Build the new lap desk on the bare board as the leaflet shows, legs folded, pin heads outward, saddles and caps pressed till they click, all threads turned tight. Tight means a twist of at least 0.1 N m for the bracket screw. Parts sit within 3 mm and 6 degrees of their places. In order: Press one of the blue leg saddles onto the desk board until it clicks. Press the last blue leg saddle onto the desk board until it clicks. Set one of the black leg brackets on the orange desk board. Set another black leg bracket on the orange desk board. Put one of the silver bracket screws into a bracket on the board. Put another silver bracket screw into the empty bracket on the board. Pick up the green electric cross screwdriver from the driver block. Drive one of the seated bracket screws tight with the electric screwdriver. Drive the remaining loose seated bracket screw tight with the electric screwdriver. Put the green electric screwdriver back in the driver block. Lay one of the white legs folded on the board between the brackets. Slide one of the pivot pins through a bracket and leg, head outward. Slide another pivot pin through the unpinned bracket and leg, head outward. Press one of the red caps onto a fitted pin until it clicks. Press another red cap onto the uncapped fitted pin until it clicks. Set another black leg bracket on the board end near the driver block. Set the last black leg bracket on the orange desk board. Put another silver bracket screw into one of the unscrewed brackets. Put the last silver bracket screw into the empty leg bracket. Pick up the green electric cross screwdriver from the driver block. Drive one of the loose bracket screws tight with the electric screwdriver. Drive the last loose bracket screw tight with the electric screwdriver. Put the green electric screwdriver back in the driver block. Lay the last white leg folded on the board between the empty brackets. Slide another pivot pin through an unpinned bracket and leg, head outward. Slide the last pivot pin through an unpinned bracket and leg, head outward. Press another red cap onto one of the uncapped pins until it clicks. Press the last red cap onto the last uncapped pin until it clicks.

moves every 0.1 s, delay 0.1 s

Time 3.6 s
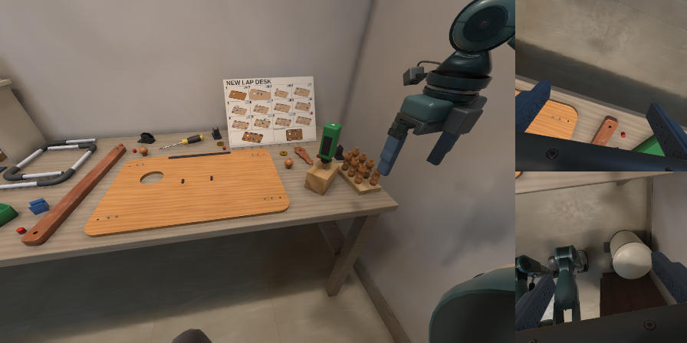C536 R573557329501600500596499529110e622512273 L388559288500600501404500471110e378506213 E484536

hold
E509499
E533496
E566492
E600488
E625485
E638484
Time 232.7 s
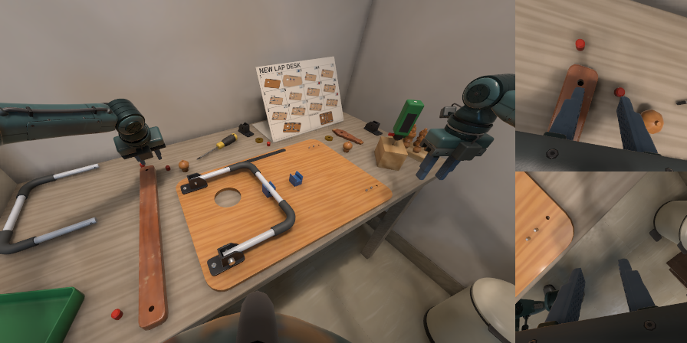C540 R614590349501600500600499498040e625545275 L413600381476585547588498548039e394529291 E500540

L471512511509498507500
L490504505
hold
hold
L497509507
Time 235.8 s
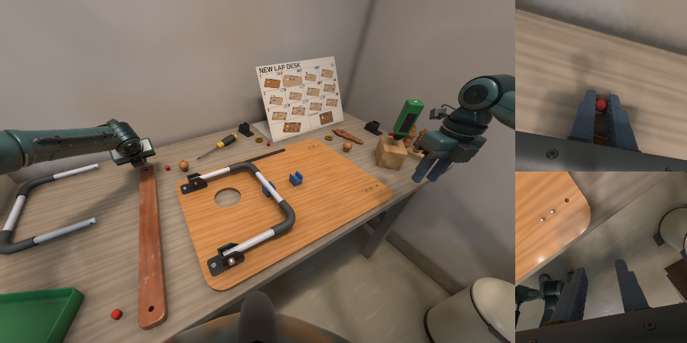C540 R607589345497600499599503515033e626546274 L398609393468578554586500550013e396539295 E500540

R468498485500481505497 L536474471482501490500e501480497
R466498485500481505500 L537481470483501489500e503484500
R465498484500482505494 L538486468483501490500
R462498484500482505500 L538490467482500490500
R461498483501481505496 L539494467482500490500
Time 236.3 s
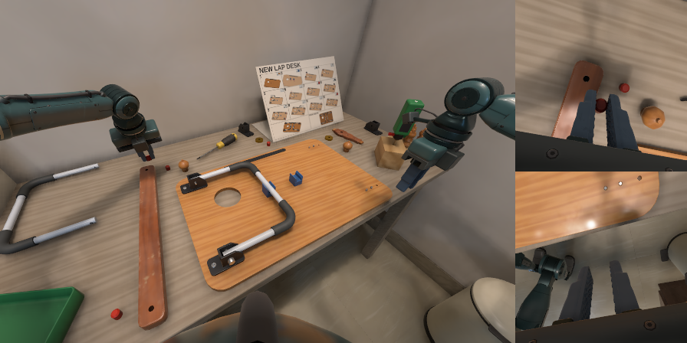C540 R589588337489599497587511547020e626547272 L416596378484594529587499550013e396530294 E500540

R460498483501481505500e498498504 L539497466482501490500
R458498482501482506497 L539500465482501490500
R456498482501482506500 L538501466482501490500e507501505
R455499481501481505497 L537502466482501490500e508504507
R454499481502481505500 L537503466482501490500e508506507
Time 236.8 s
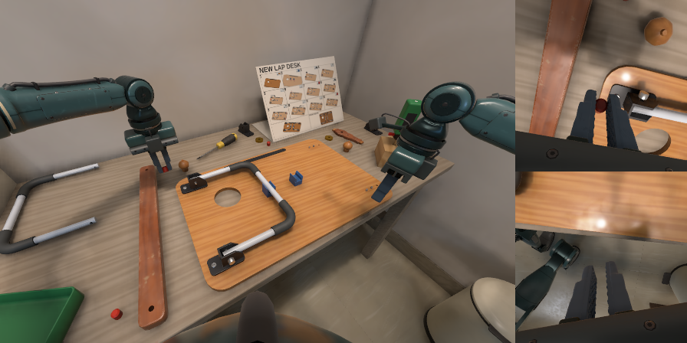C540 R568587328481598494565517574013e625547275 L436595361502600498587500549013e399530296 E500540

R453499481502482506500 L537505466482501490500e508509507
R452499481502482506500 L536505467483500490500e507509506
R451500480502481506490 L535506466483500490500
R450501480503482506500 L534506466483501491500
R451502480503482505500 L533507466482501491500
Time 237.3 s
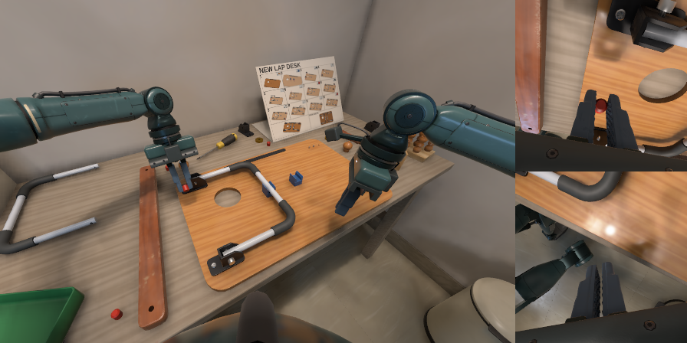C540 R543587318475596490535518592001e618549284 L455598343519593467587499549013e403534299 E500540

R451503480503482505500 L533507465482501491500
R451504480503482506500 L532508464483501490500e506516504
R452505481503482506500 L531509463483501490500
R455506482504482506500 L529509466484500491500
R456508482504482506500 L519506478489500494500
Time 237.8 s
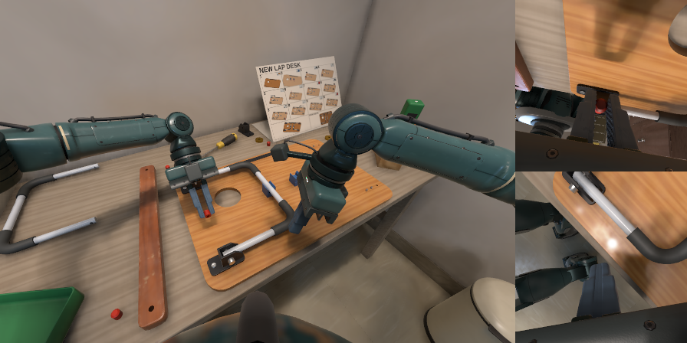C540 R517589308470594487501514599000e604553297 L473602324532573440588500547013e406543302 E500540

R459509482504482506500e470508516 L507502492496500498500
R462511483504482506500e472508513
R465512484504482507500
R470515485504482507500
R475514487504484506500
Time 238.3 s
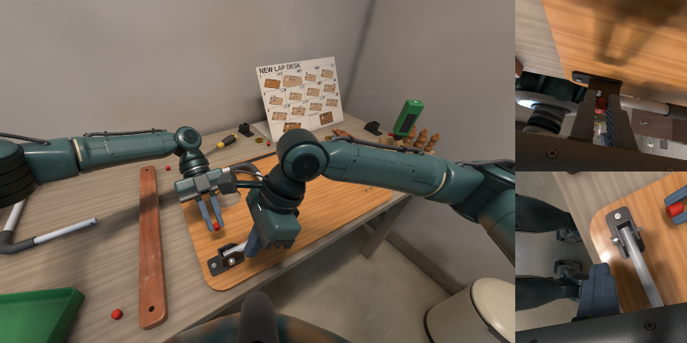C540 R496594299465592482468506595000e588559304 L478604318536566433588500547013e407547302 E500540

R485510492502490504500
R494503497501496502500
R500500500
hold
hold
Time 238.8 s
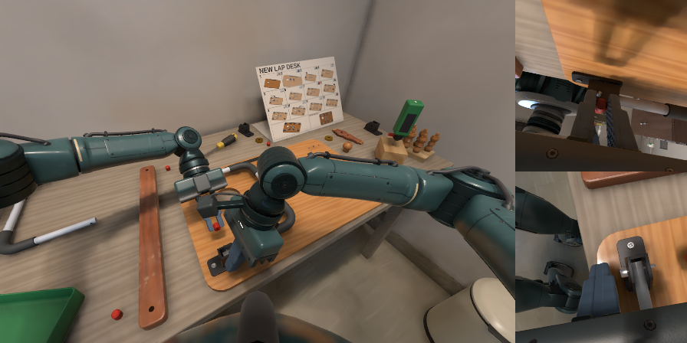C540 R489598295462591480453500588000e583563306 L478604318536566434588500547013e407547302 E500540

hold
R501500500
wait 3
R500512504500500499500 L502506497
R499524507 L503511494
R499527506 L504514492501500500500
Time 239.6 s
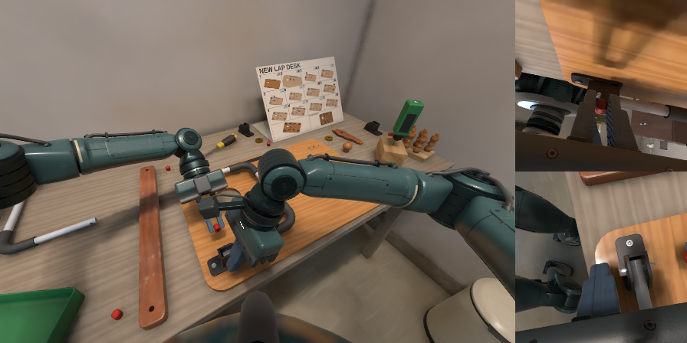C540 R489602296463591480453500588000e583563305 L478605318536566434588500547013e407548302 E500540

R499521503 L504512492
R499512502 L504509492
R498504503 L504506493
R498500504 L502502495
R498499504 L501500498
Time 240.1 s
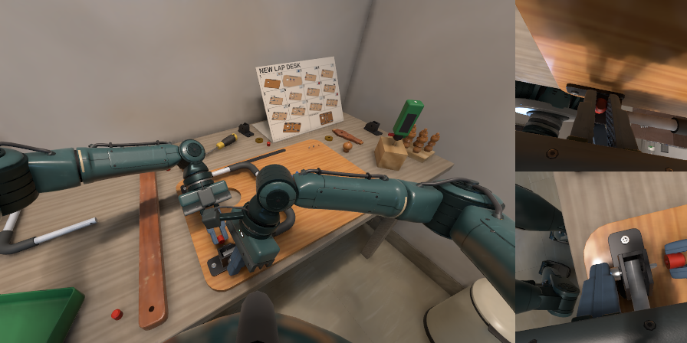C540 R489609298463591480453500588000e583568304 L480610314536566434588499547013e407551302 E500540

hold
hold
hold
L500500499500501501500
L501500498
L502500497
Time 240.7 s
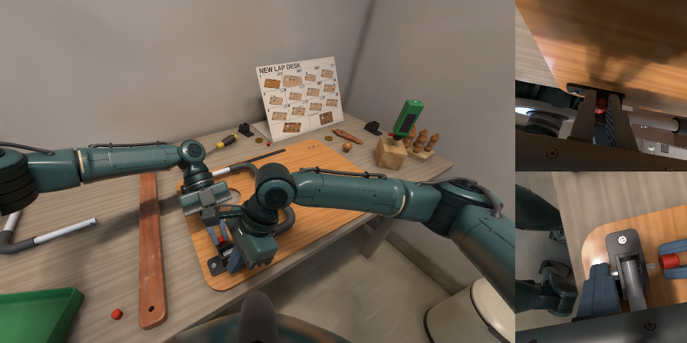C540 R488609299463591480453501588000e582567304 L480610313535567434588500547013e407551302 E500540

L502500496
L502500495
L502500495e499496500
L503501495
L503501495
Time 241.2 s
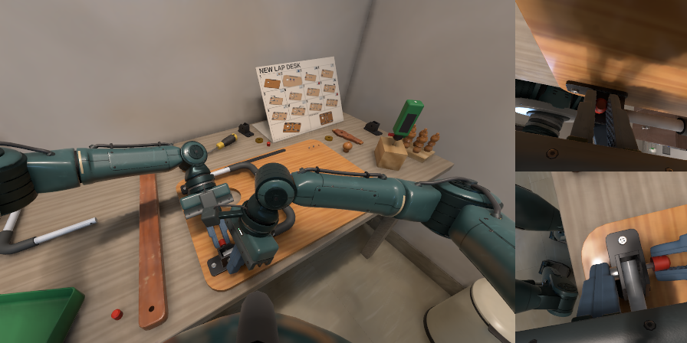C540 R488609299463591480453501588000e582567304 L481610311535567434589500546013e407550302 E500540

hold
hold
hold
R499500503 L501500498
R498500504 L502500496
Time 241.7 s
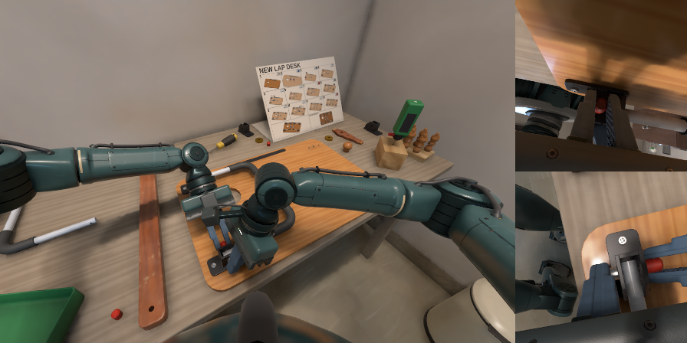C540 R488609299463591480453501588000e582567304 L482610310535567434589500546013e407549302 E500540

R498500505 L502500495
R497499506 L503500493
R496499508 L504501491
R496499509 L505501490
L505501490
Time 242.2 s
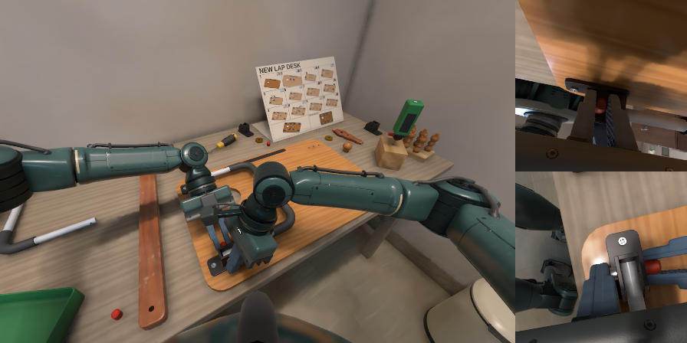C540 R488609299464591478452502588000e581567305 L482610310535568435588500547013e406549301 E500540

hold
hold
R497499507 L504501492
R498499505 L503501495
R500499503 L501501497
R500499502 L500501499
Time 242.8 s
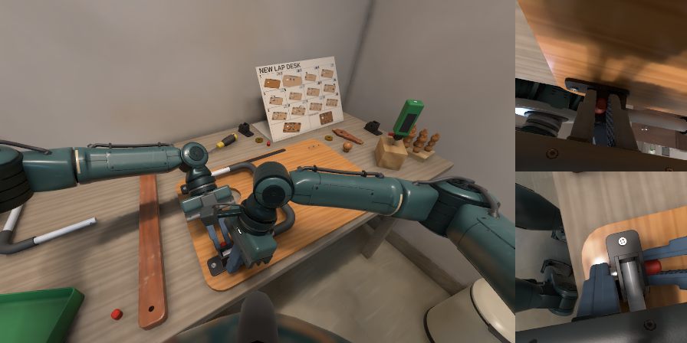C540 R488609299464591478452502588000e581567305 L482610310535567435588500547013e406549301 E500540

R500500502 L499501501
R500500502 L498501503
hold
hold
hold
L498500502501500500515
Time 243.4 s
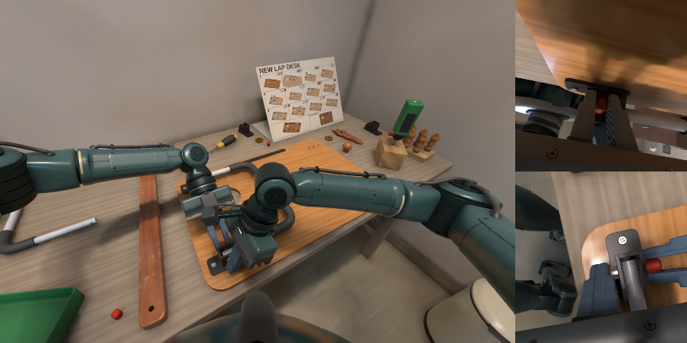C540 R488609299463591480453500588000e582568304 L482610310535566434589500546013e407550302 E500540

hold
hold
hold
hold
hold
R501498498 L499497504
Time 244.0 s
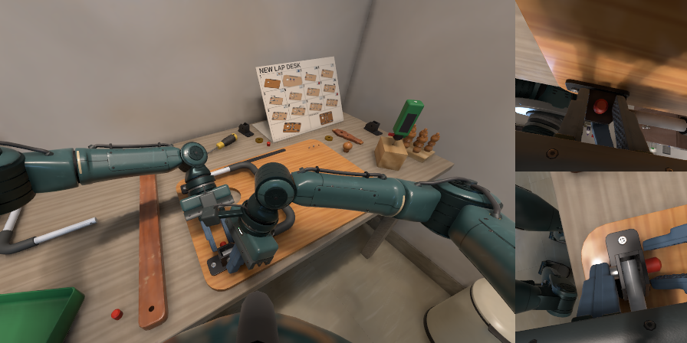C540 R488609299463591480453500588000e582568304 L482610310535567434589499546028e406550301 E500540

R503493496 L497490507500500500511
R506479496501500499500 L495474509e498486500
R509466498502500496500 L495462508e497479500
R518465504504500491500 L497470505
R528470510507500486500e503464507
